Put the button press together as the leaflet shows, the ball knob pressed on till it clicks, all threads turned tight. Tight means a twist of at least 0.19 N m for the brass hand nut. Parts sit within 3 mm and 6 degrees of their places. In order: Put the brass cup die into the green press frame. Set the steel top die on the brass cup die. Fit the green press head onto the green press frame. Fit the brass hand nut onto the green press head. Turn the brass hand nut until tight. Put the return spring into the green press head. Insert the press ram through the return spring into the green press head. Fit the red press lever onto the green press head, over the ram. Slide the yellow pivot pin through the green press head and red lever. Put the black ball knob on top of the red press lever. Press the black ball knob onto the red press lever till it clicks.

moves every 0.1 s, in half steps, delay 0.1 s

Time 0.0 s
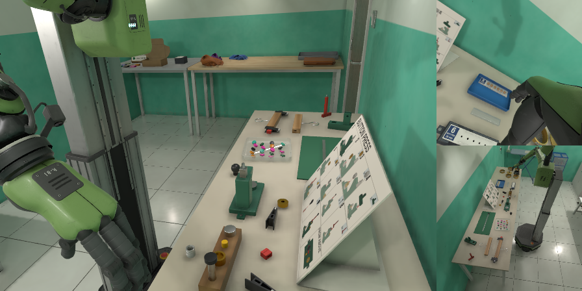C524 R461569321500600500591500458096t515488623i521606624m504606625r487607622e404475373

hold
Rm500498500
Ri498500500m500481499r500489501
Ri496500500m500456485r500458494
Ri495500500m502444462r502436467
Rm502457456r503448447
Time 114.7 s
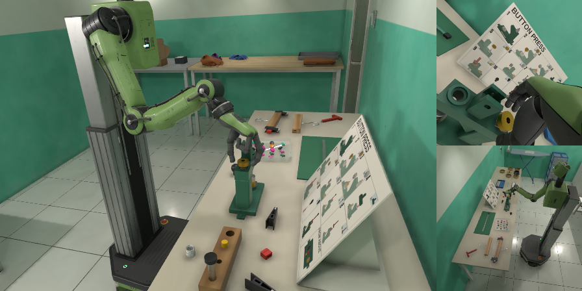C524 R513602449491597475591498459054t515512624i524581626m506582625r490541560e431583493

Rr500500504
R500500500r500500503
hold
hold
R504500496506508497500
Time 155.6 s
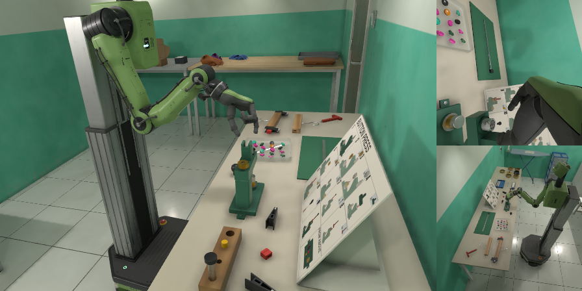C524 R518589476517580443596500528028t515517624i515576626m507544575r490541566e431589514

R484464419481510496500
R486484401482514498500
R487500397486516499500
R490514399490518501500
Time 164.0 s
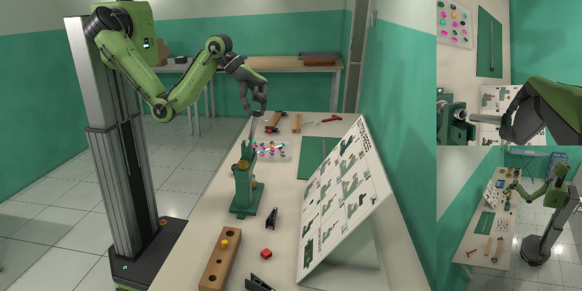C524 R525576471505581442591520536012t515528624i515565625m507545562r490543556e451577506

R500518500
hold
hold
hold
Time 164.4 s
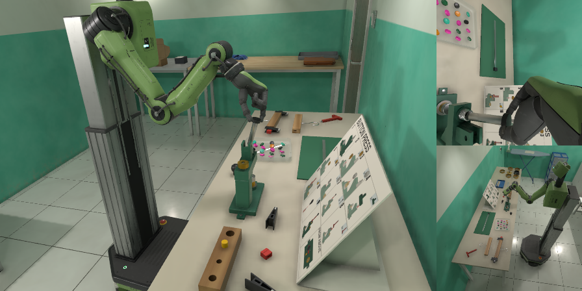C524 R525578471505581442591520536012t515528624i515565625m507545562r490543556e450578506

R498502500502502502500
R498504498502502504500
R498506498502502504500
R500506500
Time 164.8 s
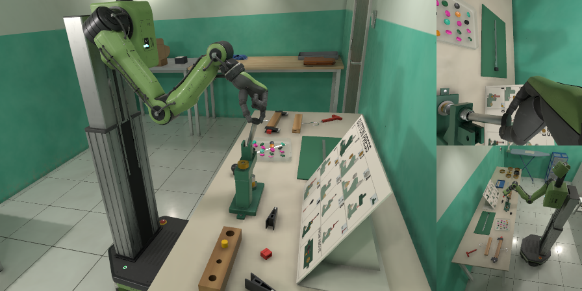C524 R524579470503582443591522535012t515528624i515565625m507545562r490543556e450578506

R502504500
R502502500
R502502500500500498500
R500502500498500496500
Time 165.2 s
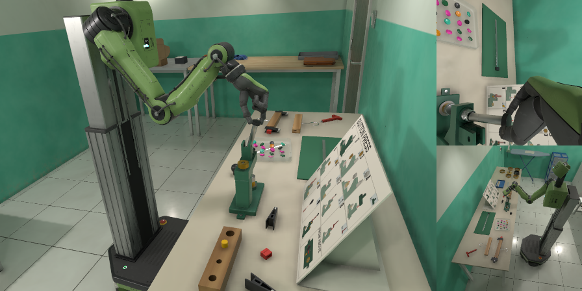C524 R525580470503582443591521535012t515528624i515565625m507545562r490543556e450578506

R492502505495500488500
R483502508492500481500
R477506510490500477500
R475506509489500475500
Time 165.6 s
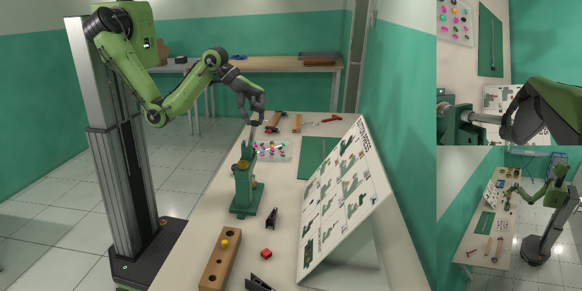C524 R523581471513578439593512535012t515528624i515565625m507545562r490543556e442583509

R477510508490500477500
R481510508492500481500
R488506505
R496502502498500496500
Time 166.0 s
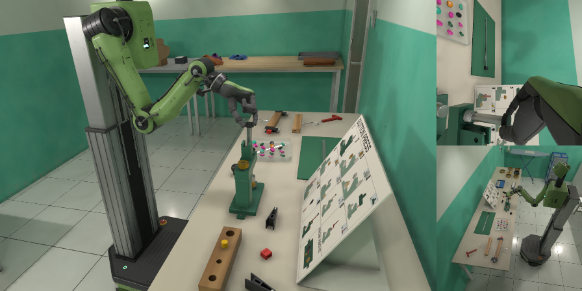C524 R519583473523573435594501535012t515528624i515565625m507545562r490543556e432589512

R500500500
hold
R500500500
R500510500
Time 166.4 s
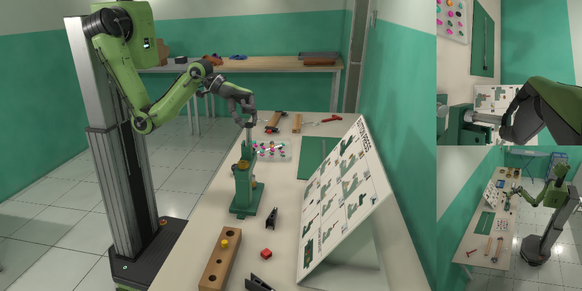C524 R519583473523572435594501535012t515528624i515565625m507545562r490543556e432589513

R500520500t499513497
R498530500
R498534502498500498500
R498536502
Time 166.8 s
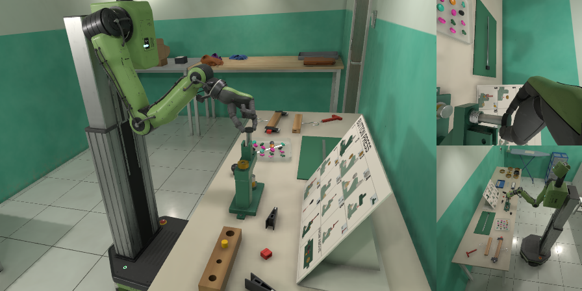C524 R519587472523572435594501535012t515528624i515565625m507545562r490543556e430590513

R500536502498500498500
R500536500498500498500
R500536500
R500532500498498498500
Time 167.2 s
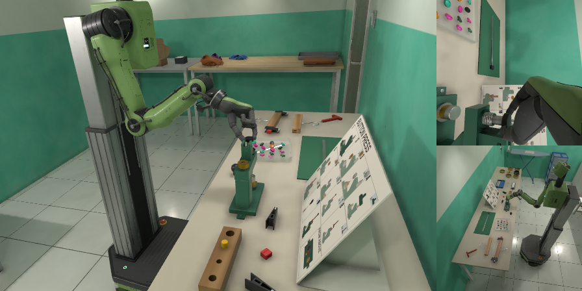C524 R519596472525571434594500535012t514528624i515565625m507545562r490543556e424591515

R498528502
R498514502
hold
R500500500t501513496
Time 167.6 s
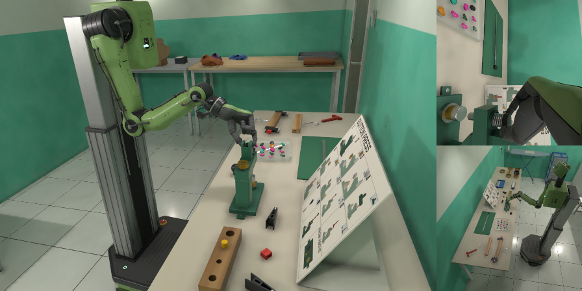C524 R519600473526570434593500536012t514528624i515565625m507545562r490543556e422592516

hold
R500500500t501510497i501490497
Rt500503499i500496499
Rt500499500i500501500
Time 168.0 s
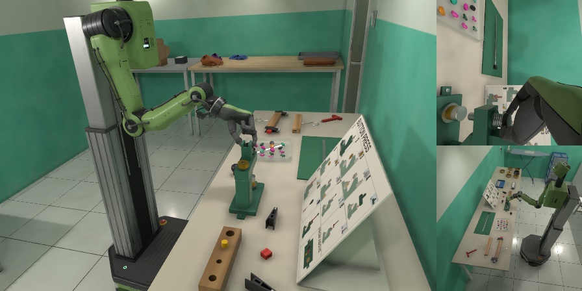C524 R519600473526570434593500536012t514527624i515565625m507545562r490543556e422592516

Rt500498500i501502500
Rt500497500i501503500
Rt500496500i500504500
Rt500494500i499507500m500499505r500498504
Rm500499506r500497506
Rm499501507r500498507
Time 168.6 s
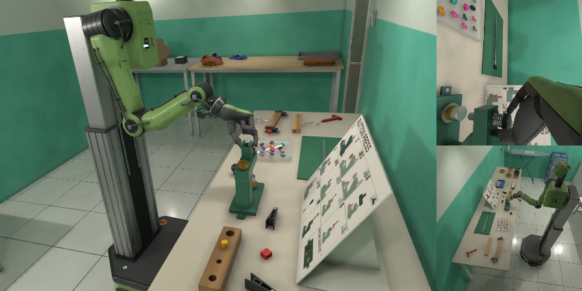C524 R519600473526570434593500536021t514522624i515572625m507544565r490542557e422592516

Rm499500506r500499506
Rm500500505r500500505
Rm500499504
Rm500500502
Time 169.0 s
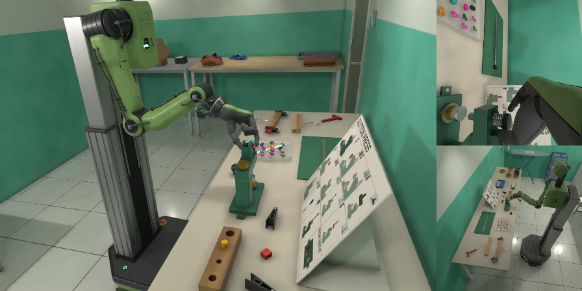C524 R519600473526570434593500536024t514520624i515574625m506544572r490540565e422592516

Rm500500502
Rm500500501
R500498502t501500500
R497486506
R495472515500498500500
R492456521500496500500
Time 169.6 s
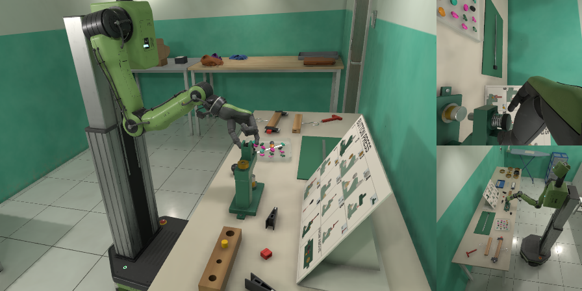C524 R518598473526570434593500536024t515519624i515574625m506544574r490541566e423592517

R491444525500496500500
R494440517504500500500
R498442502510508497500
R506454477516518496500
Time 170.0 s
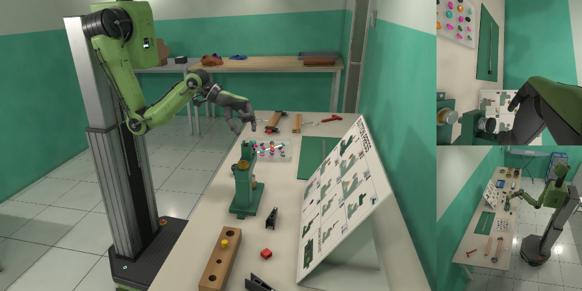C524 R517587478527572436593498537024t515519624i515574625m506544574r490541566e427591517

R514466456520526496500
R515474446522530496500
R512476444521532494500
R508478445519532494500
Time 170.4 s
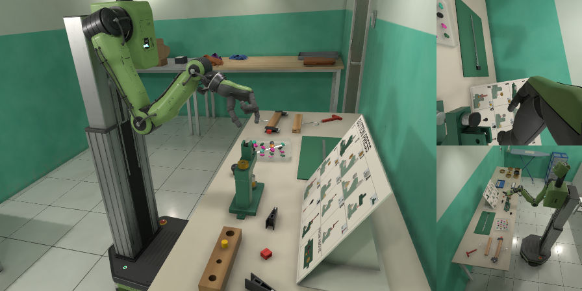C524 R519580469518580442598491519024t515519624i515574625m506544574r490541566e434586506

R506476445519532492500
R504474445519532492500
R503474447517532492500
R501474448517532492500
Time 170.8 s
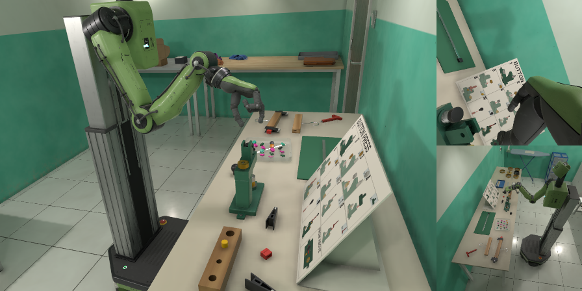C524 R520575458510587451599485494024t515519624i515574625m506544574r490541566e438581495

R499474450517532492500
R495472450517532492500
R495472452517532490500
R493472454517532490500
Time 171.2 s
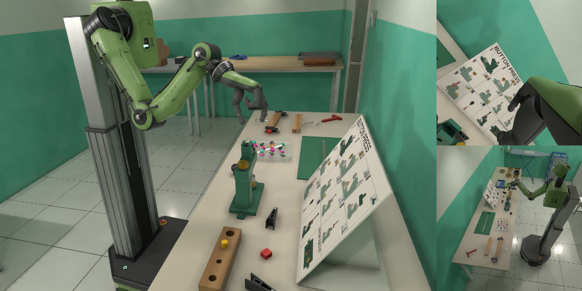C524 R519570448505592461593482469024t515519624i515574625m506544574r490541566e441575487

R491472457517532490500
R492470461517532490500
R492470463517530490500
R490472465517530490500
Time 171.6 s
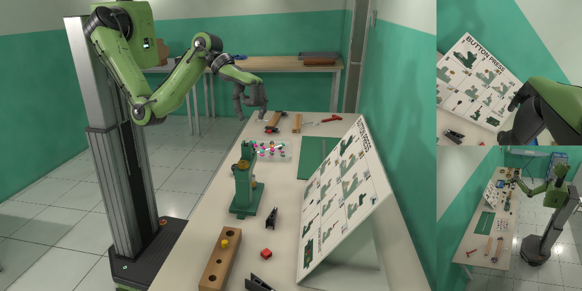C524 R518564440504596472582481446024t515519624i515574625m506544574r490541566e443569480

R491474467517530490500
R491476473517530492500
R492476477517528492500
R494482483513522493500
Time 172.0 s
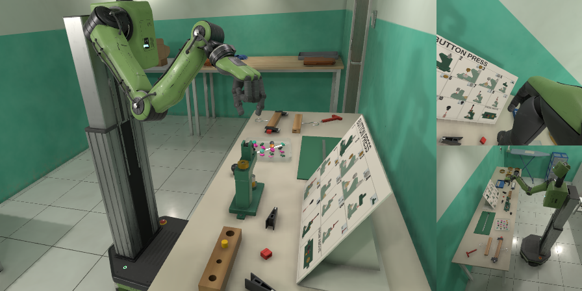C524 R516559434505598483567484427024t515519624i515574625m506544574r490541566e445564475

R497488488508514495500
R497494494504506498500
hold
R498498500500500500500
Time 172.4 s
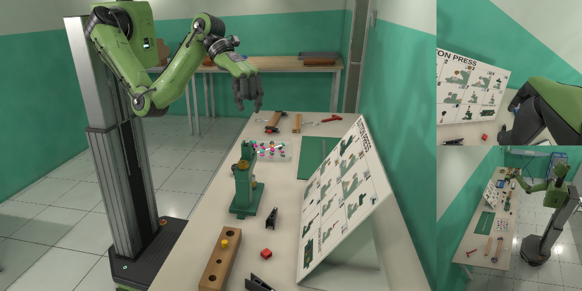C524 R516557432507599488559486421024t515519624i515574625m506544574r490541566e446562474

hold
R500500500
B501500506
B503500518
B505500533
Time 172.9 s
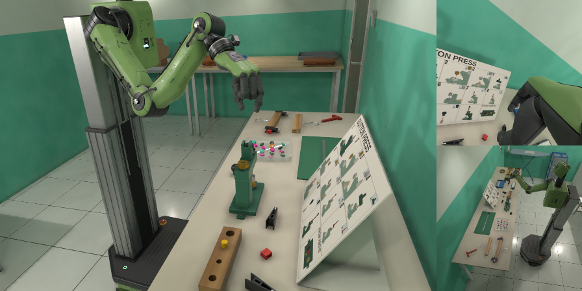C524 R519557434508599488561486422024t515519624i515574625m506544574r490541566e448562475

R504502504 B507500546
B509500556
R502500504 B510501565
B511501572
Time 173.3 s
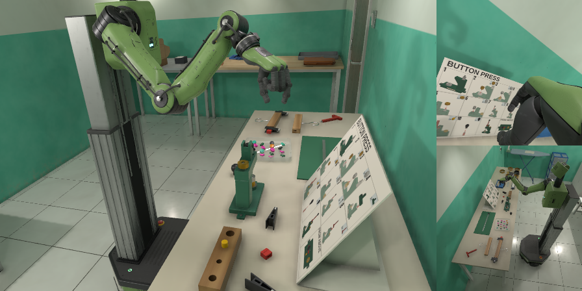C524 R542557453509599490572486432024t515519624i515574625m506544574r490541566e466562482

R502498502 B512501577
B513501579
R502500502 B513501578
B512501576
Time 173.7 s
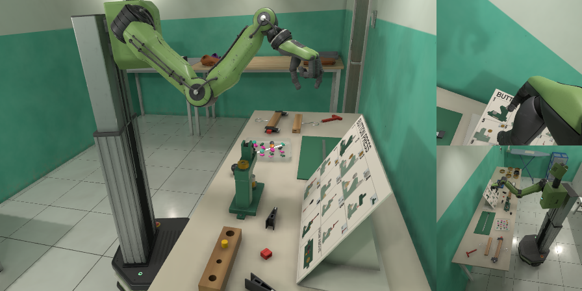C524 R571557486511599492586486450024t515519624i515574625m506544574r490541566e490562498

B511501572
B510501565
B509501554
B507500544
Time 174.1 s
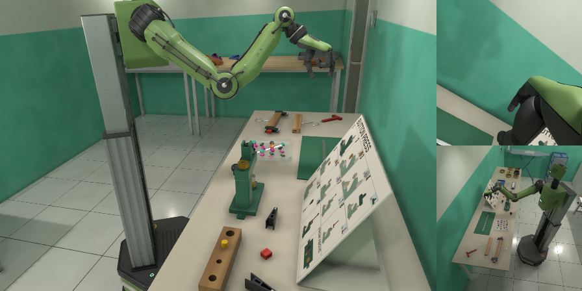C524 R588557519513599494594486468024t515519624i515574625m506544574r490541566e506562514

R498500498 B505500532
B503500519
R498498496 B502500508
B504500508
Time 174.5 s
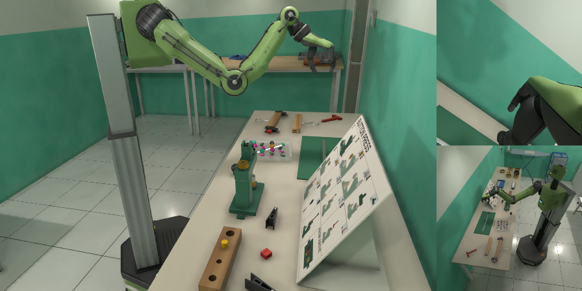C524 R592557530513599495595486474024t515519624i515574625m506544574r490541566e511562521

B509500518
B515501531
R505502508 B521501543
R505502508 B525501551
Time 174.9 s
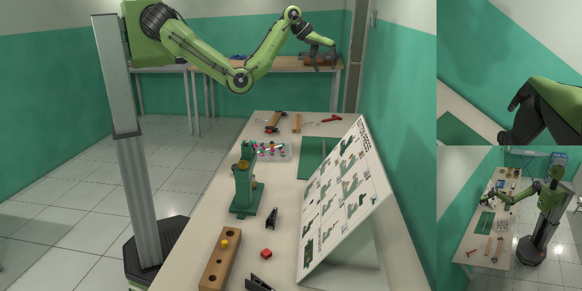C524 R600557546514599496597486482024t515519624i515574625m506544574r490541566e520562530

B529502559
B533502567
R500500502 B536503573
B538503577
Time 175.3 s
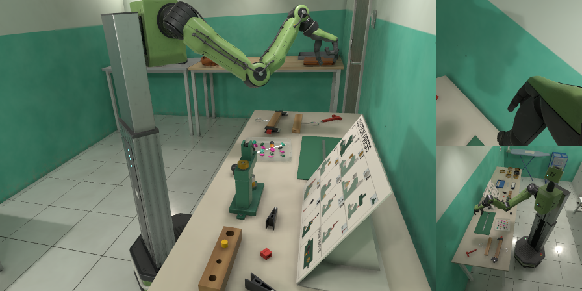C524 R614557587514599499599486501024t515519624i515574625m506544574r490541566e539562556

R501502506 B539503580
B540503580
B540503581
B538503578
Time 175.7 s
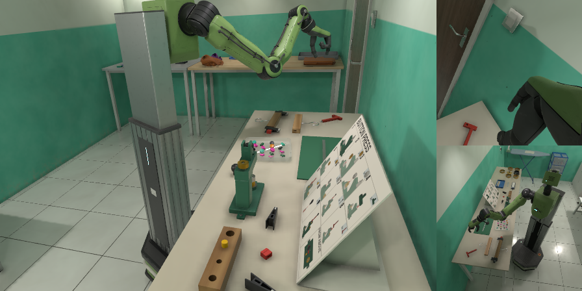C524 R620557639514599502596486524024t515519624i515574625m506544574r490541566e554562592

B536503573
R498498500 B533503568
B530502560
B525502551
